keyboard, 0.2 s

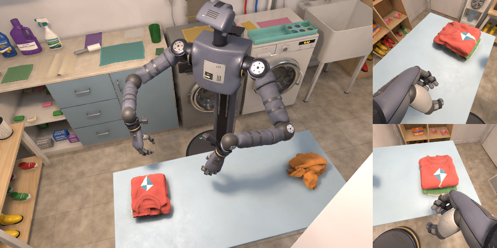R -249 1085 797, 53 82 22, -27 41 -87, 33, tips 15 23 124, 21 71 125, 4 71 125, -12 72 122, -27 73 109. L 33 1085 687, -24 82 53, 40 -41 82, 33, tips 15 -23 125, 21 -71 125, 4 -71 126, -13 -71 122, -27 -74 109. Base. Camera 1237, -5 75 66, 100 6 0

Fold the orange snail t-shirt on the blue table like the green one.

R> x1 B 3 0 7.3
